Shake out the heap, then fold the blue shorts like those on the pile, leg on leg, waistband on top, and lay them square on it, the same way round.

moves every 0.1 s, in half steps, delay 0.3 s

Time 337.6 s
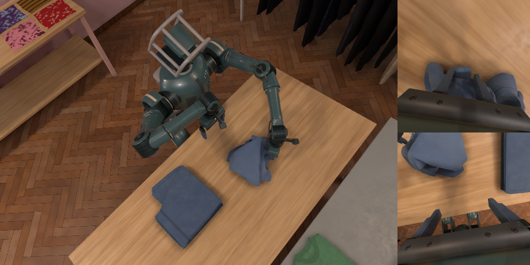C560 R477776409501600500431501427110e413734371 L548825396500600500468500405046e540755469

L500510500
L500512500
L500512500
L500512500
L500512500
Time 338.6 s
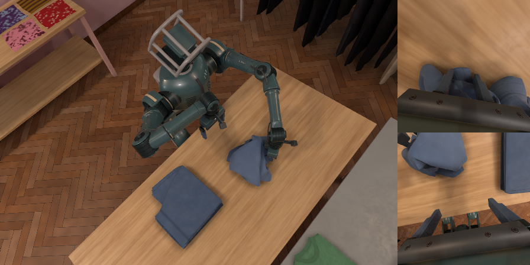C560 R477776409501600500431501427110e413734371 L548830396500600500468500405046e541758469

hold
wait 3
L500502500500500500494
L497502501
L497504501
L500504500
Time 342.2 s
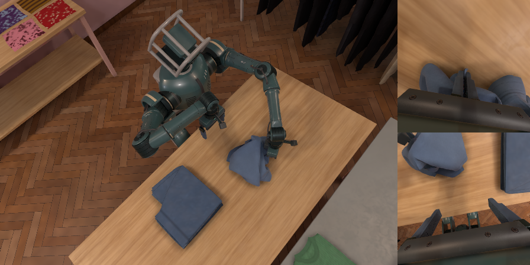C560 R477776409501600500431501427110e413734371 L547829396500600500468500405005e541758469

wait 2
R496500495498500499478 L502494501501500498500
R491498492496498495500 L503478502500502496500
R484496487492498490500 L506458502498504492500
R479496484490498489500 L506440502497504491500
R477496480489496488500 L507426504495506490500
R475494479485496486500 L507418504496508488500
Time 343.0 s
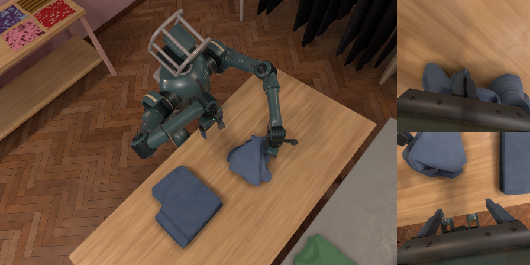C560 R476776408503600498432501427094e412734371 L548826396502600500467500406004e541756469

R477492480484496485500 L505414503495506485500
R480494480486496484500 L503414502495506485500
R483494482490496486500 L502414501494508484500e483448520
R485492486490496489500 L500414500491510485500e482446524
R488492485490498489500 L496414502489512484500
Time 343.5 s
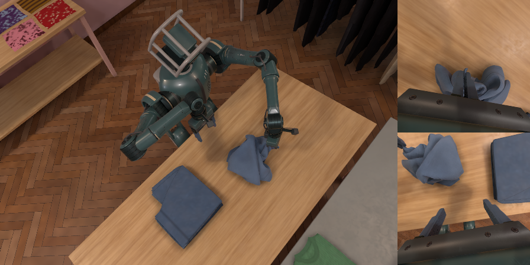C560 R470774403517597485435500424088e400736370 L549805397514599495462500408004e540744474

R489492484490498489500 L495414504490512482500
R490492482492496490500 L493414503490510482500
R493492481492496490500 L491414503490510482500
R495492482490496489500 L491414503490510482500
R495492482490496489500 L488414504489510481500e477460528
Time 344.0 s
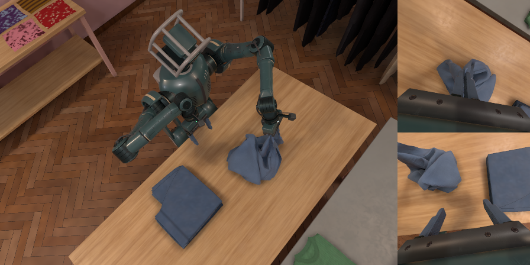C560 R466772398529593477437500422088e391740369 L549780398529594484453499412004e536730481

R496490481492496490500 L488414504488512482500e476460530
R496490483492498490500 L488414504489512484500
R498492484491498487500 L489414502490510482500
R498492484491496487500 L489412502489510481500
R495492485492496490500 L488412500488510482500
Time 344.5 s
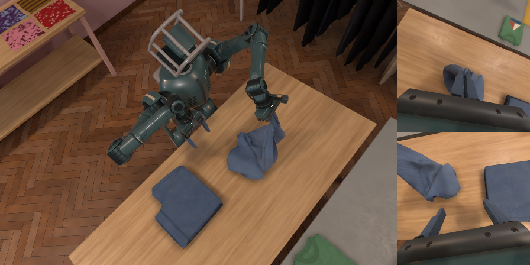C560 R464770393539588471440500420088e384744369 L545756399542586470444499417004e530719489

R496490488492496490500 L491412499488510482500
R499490487491496487500 L489412498486512484500
R496492488493496488500 L488410500485512486500e476480518
R496492488493494488500e471516508 L489410498485510486500e475480517
R498490489493494488500 L488410497485510486500
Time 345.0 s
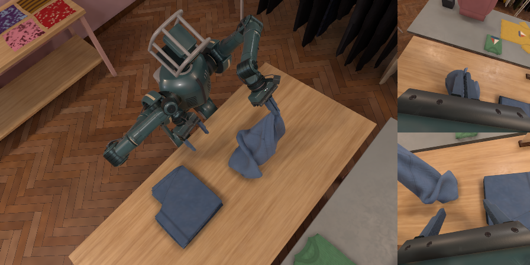C560 R464767389549580466443500418088e377749370 L542732399552574457436500423004e524712495

R498490489493496488500 L488410497484510485500
R499492490493496488500 L489410498484510485500
R498492492493496488500 L489410498485510486500
R497490491493496488500 L488410497485510486500
R497490491493494488500 L486410496484510485500
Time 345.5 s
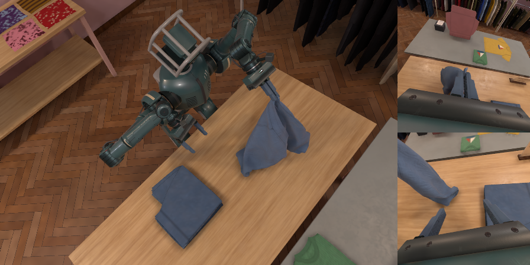C560 R463765385559571463447501415088e370754372 L539708399556559442429499430004e519707498

R499490490493494488500 L488410497484510485500
R500492493492496490500 L489420498485510486500
R500494496494498491500 L492430497489508488500
R500494496497498493500 L493448496492506490500
R500496496499498494500 L495464497493504493500
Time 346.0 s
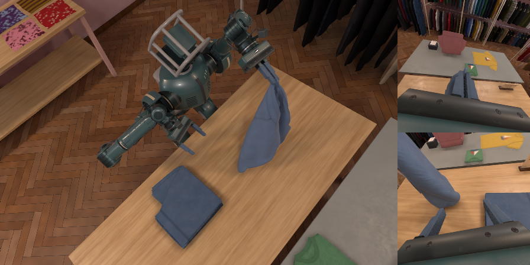C560 R462762383568562462451500413088e365760374 L536683398557543430422499437004e513705497

L498480499
hold
hold
hold
hold
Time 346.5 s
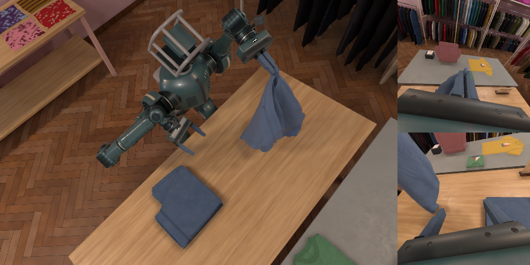C560 R462761382572558461452500412088e362763375 L535673398556535425420501440004e509705494

hold
hold
hold
hold
hold
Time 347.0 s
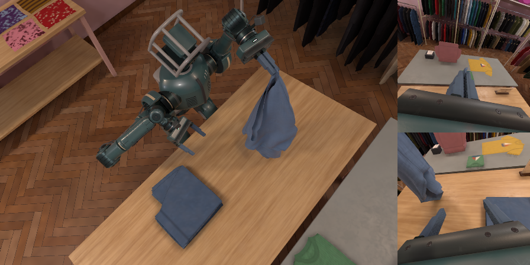C560 R462761382572558461452500412088e362763375 L535673398556535425420501440004e509705494

hold
hold
hold
hold
hold
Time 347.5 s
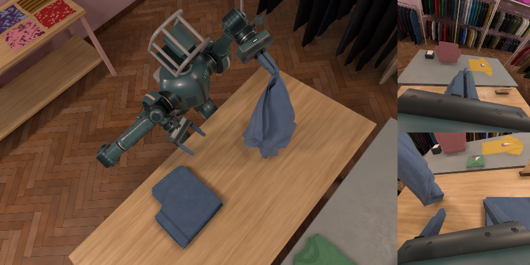C560 R462761382572558461452500412088e362763375 L535673398556535425420500440004e509705494

hold
hold
hold
hold
hold
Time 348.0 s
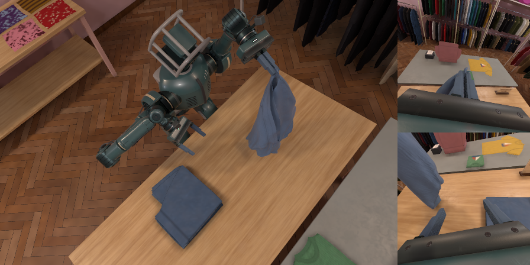C560 R462761382572558461452500412088e362763375 L535673398556535425420500440004e509705494

hold
hold
hold
hold
hold
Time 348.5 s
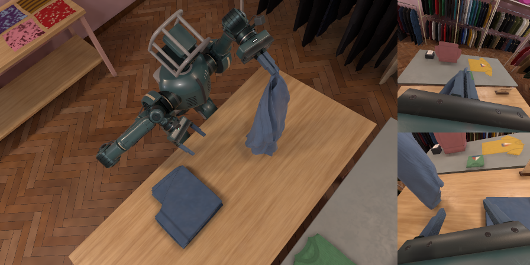C560 R462761382572558461452500412088e362763375 L535673398556535425420500440004e509705494

hold
hold
hold
hold
hold
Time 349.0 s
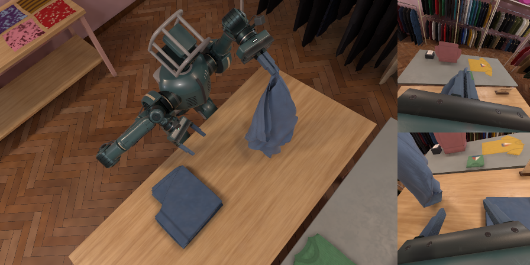C560 R462761382572558461452500412088e362763375 L535673398556535425420500440004e509705494

hold
hold
hold
hold
hold
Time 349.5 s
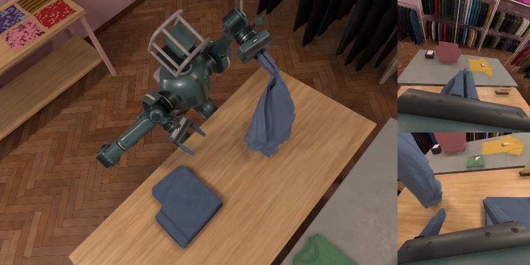C560 R462761382572558461452500412088e362763375 L535673398556535425420500440004e509705494

hold
hold
hold
hold
hold
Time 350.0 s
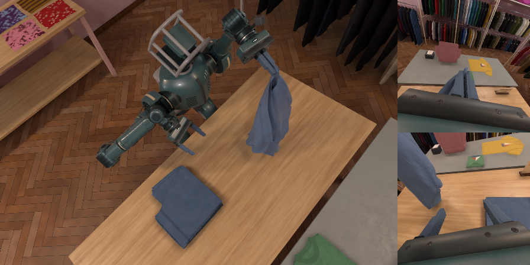C560 R462761382572558461452500412088e362763375 L535673398556535425420500440004e509705494

hold
hold
hold
hold
hold
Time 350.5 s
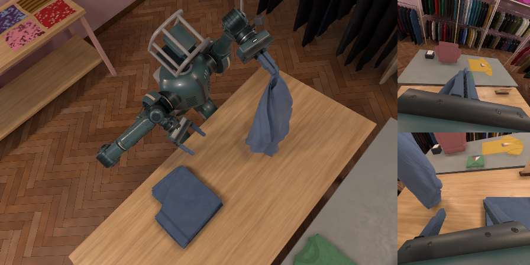C560 R462761382572558461452500412088e362763375 L535673398556535425420500440004e509705494

hold
hold
hold
hold
hold
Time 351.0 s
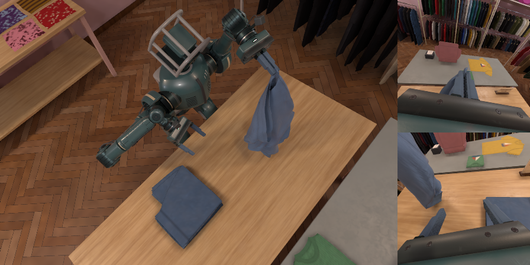C560 R462761382572558461452500412088e362763375 L535673398556535425420500440004e509705494

hold
hold
hold
hold
hold
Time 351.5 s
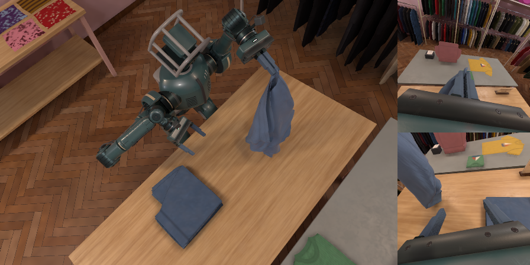C560 R462761382572558461452500412088e362763375 L535673398556535425420500440004e509705494

hold
hold
hold
hold
hold
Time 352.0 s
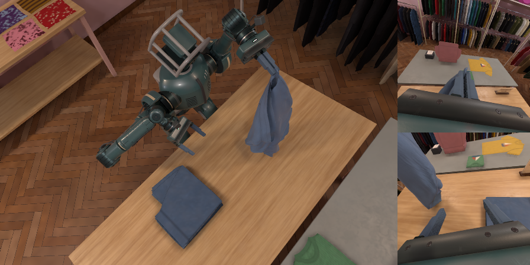C560 R462761382572558461452500412088e362763375 L535673398556535425420500440004e509705494

hold
hold
hold
hold
hold
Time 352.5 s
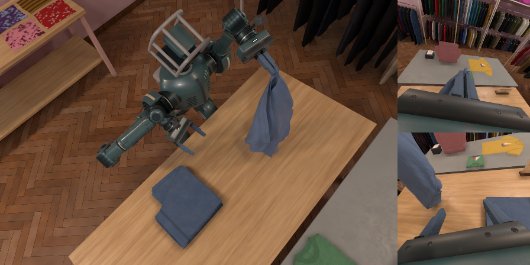C560 R462761382572558461452500412088e362763375 L535673398556535425420500440004e509705494

hold
hold
hold
hold
hold
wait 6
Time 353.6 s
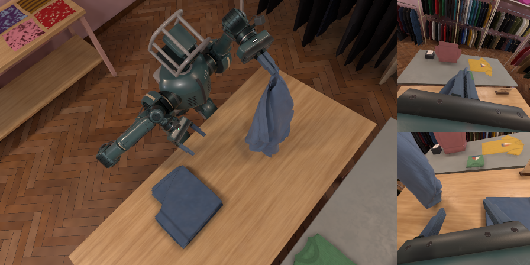C560 R462761382572558461452500412088e362763375 L535673398556535425420500440004e509705494

hold
hold
hold
hold
hold
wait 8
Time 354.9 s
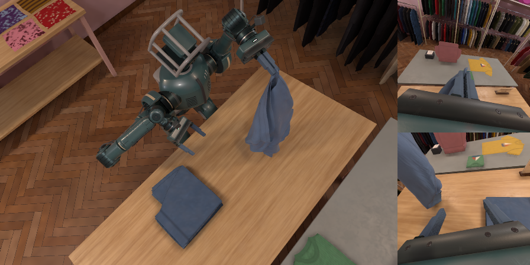C560 R462761382572558461452500412088e362763375 L535673398556535425420500440004e509705494

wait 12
R498500499504502498500
R499500497509502494500
R500500496515504491500
R502502494523508491500
R504502493528508487500
R505502492530510483500
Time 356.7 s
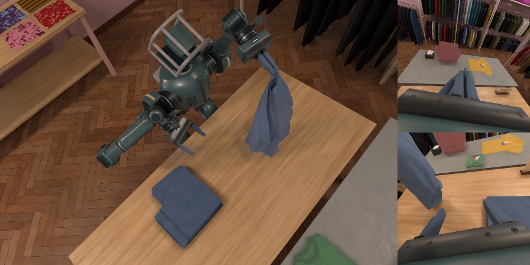C560 R462761382573557462451504413088e361764375 L535673398556535425420500440004e509705494

R504502491531510485500
R504502491531510485500
R504502491531510485500
R504502491531510485500
R505502492531510485500
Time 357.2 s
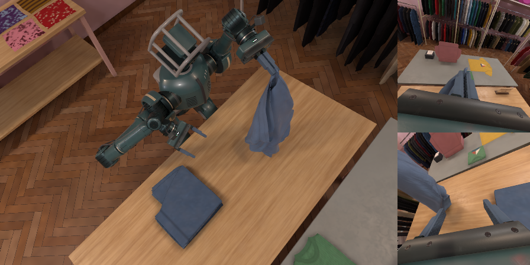C560 R463762379577556471447533422088e358768377 L535673398556535425420500440004e509705494

R506502490531510485500
R506500490530510483500
R506500490530510483500
R506500490531510485500
R508500491531508485500
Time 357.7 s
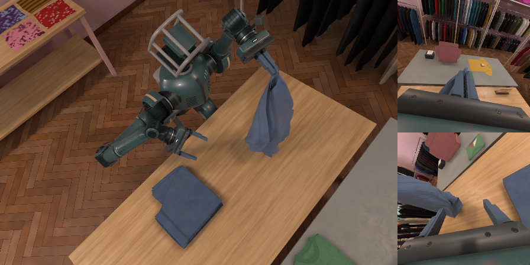C560 R465762377583551480448562442088e355772380 L535673398556535425420500440004e509705494

R508502491532508487500
R508502491533506490500
R508502491533504490500
R508502491534502491500
R508502491535502494500
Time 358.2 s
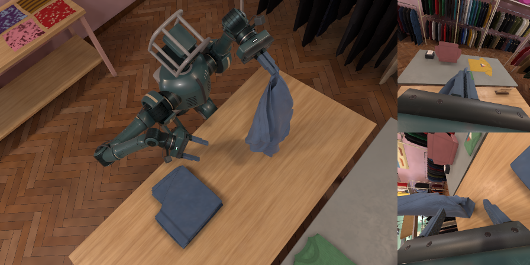C560 R467762374589544487454583469088e353775382 L535673398556535425420500440004e509705494

R509502489537500495500
R511502490537500495500
R511502490535500494500
R511502490535502494500
R509500489535502494500
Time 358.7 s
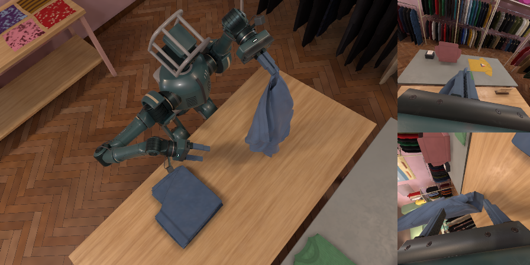C560 R469763371592539499461592500088e353775382 L535673398556535425420500440004e509705494

R509500489535500494500
R509500489536500492500
R511500490535502494500
R510500492535502494500
R508500491537500495500
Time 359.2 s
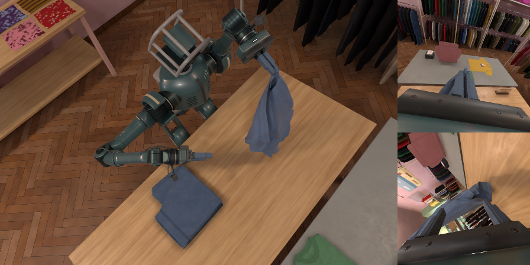C560 R472763368594532511466589531088e354774381 L535673398556535425420500440004e509705494

R508502491535498497500
R510502492535496501500
R509502494534494506500
R510502495534494506500
R510502495534494506500
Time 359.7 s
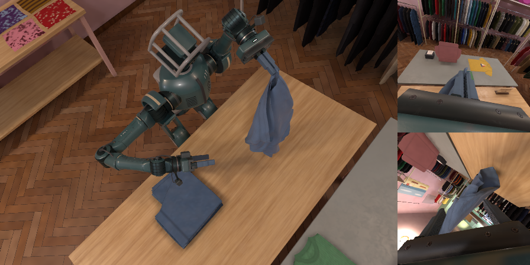C560 R475763365595521521470574560088e356774379 L535673398556535425420500440004e509705494

R511502498536494507500
R511502498536494507500
R512502496534494506500
R512502496534492506500e520486487 Le498500499
R514502497534492506500
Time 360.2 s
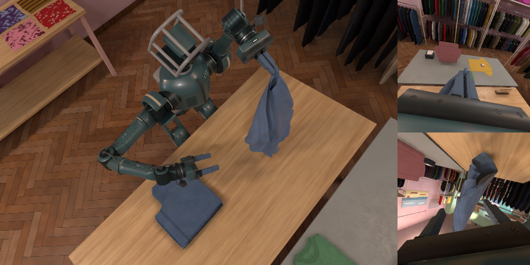C560 R478764364593517533463548580088e360772376 L535673398556535425420500440004e509705494

R513498499533494504500
R511502498532496506500
R509502497527496506500
R507502500519496503500
R504500500513496501500
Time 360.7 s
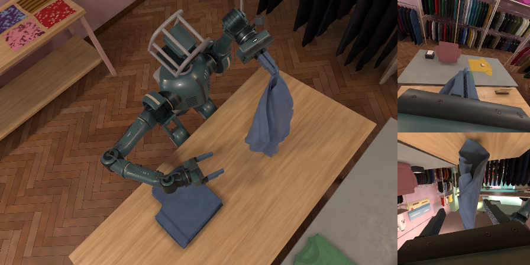C560 R482764363589509544455517588088e366769372 L535673398556535425420500440004e508705494

R503500499506498502500
R500500500502500501500
hold
R500498500
hold
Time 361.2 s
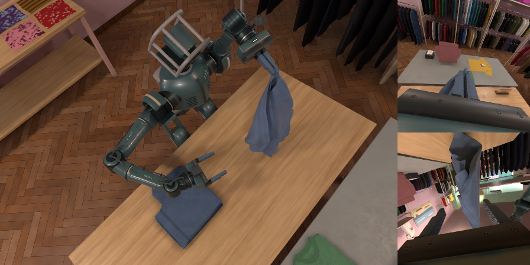C560 R483764362588504548452501588088e369768370 L535673398556535425420500440004e508705494

R509500501500498500500
R519500500500494500500
R532498499500488500500
R540498500500484500500
R548498500500482500500
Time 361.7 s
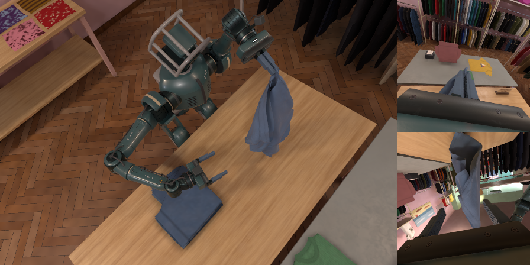C560 R485764363587504549451500587088e369768370 L535673398556535425420500440004e508705494

R553498499500480500500
R558498499500480500500e588482478
R558498499500480500500e588482485
R550498499500482500500
R543498499500484500500
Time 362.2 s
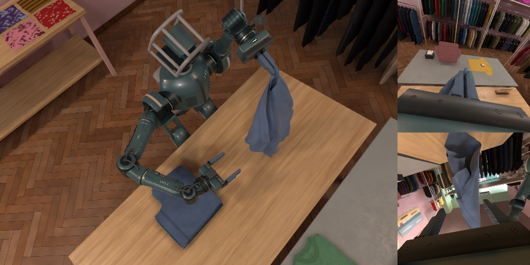C560 R497764362577504563437500577088e386764363 L535673398556535425420501440004e508705494

R532498499500488500500
R522498500500492500500
R512500500
hold
hold
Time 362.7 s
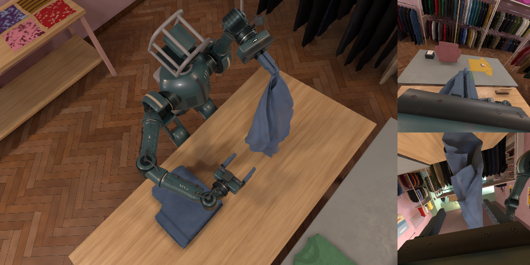C560 R509763362567504574426500567088e408762361 L535673398556535425420500440004e508705494

hold
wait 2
R498496499 L499496502
R500486500e500486500 L499486502e497484505
R500472500e500470500 L498472499e498468506
R499460502e500460500 L497458501e499458502
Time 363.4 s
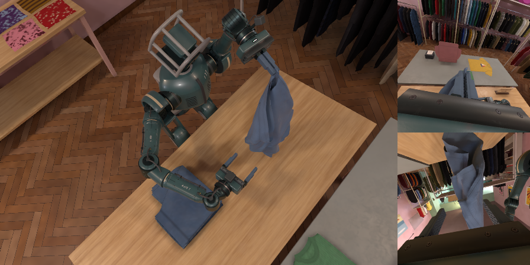C560 R510763362566504575425500566088e410762361 L535673398556535425420500440004e508705494

R500452500e500456500 L499448502e494458494
R500450500e500454500 L500446500e494460491
R500452500e500456500 L500452500e496460495
R500460500e500460500 L500458500e502460501
R500460500e500460500 L500458500e502458504
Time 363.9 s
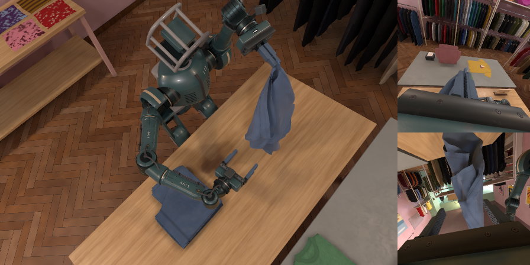C560 R510753362566504575425500566088e410754361 L534662398556535425420500440004e507697493

R499458502e500458500 L500458500e501458503
R499458502e500458500 L499456502e499460502
R500462500e500460500 L499460502e502460504
R500472500e500464500 L500470500e511458512
R500486500e500478500 L500484500e512470515
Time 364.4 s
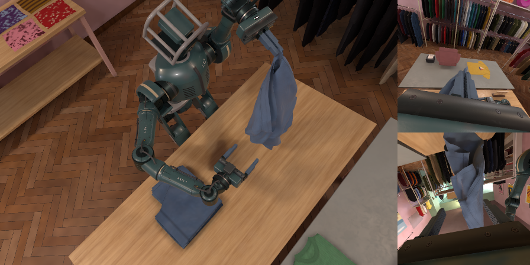C560 R510741362566504575425500566088e410742361 L535650398556535425420500440004e507685493

Le505490508
hold
hold
hold
hold
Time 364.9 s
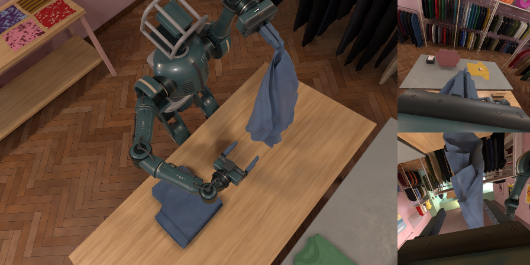C560 R510736362566504575425500566088e410734361 L535645398556535425420500440004e508677495

L500498500
hold
R500500500500500500473
R497500501 L497500501498504499500
R494502501500498500500 L493500503498506499500
R492502502500496500500 L491500506500508500500
R487504501500494500500 L486504507500512500500
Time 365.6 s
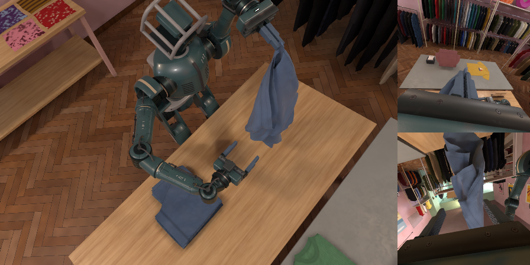C560 R510736362566504575425500566088e410734361 L535645398556535425420500440004e508677494

R483504501500492500500 L483506508500516500500
R482506503500492500500 L480506509500518500500
R482506503500492500500 L480508509500518500500
R482506503499490502500 L480508509500518500500
R482506503499490502500 L479506510500518500500
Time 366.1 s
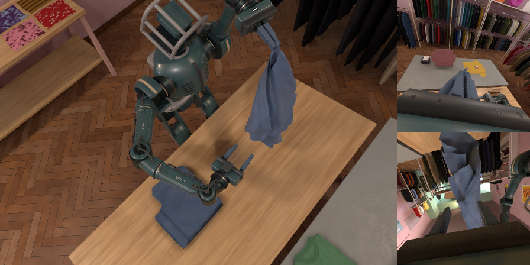C560 R507737362563504578422500563061e410735360 L532647399549535420415501448004e512677500

R481506504500492500500 L479506510500518500500
R479506503500492500500 L479508510500520500500
R480506501500490500500 L480508509498520499500
R482506503500492500500 L480506509497518501500
R483506504500492500500 L479506510500518500500
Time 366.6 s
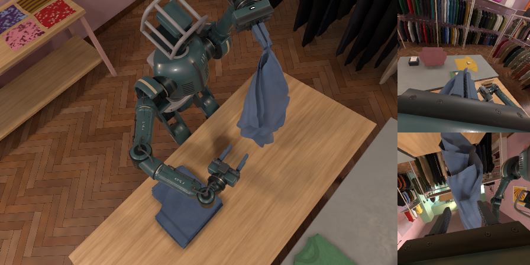C560 R502738363556505582417500556061e410736360 L526649402535535413407501463004e519678506

R480506501499492502500 L478506512500518500500
R482506503499490502500 L481508511500518500500
R482506503500490500500 L482508510500518500500
R482506503498492499500 L479506510500518500500
R480506501498492499500 L479508510500518500500
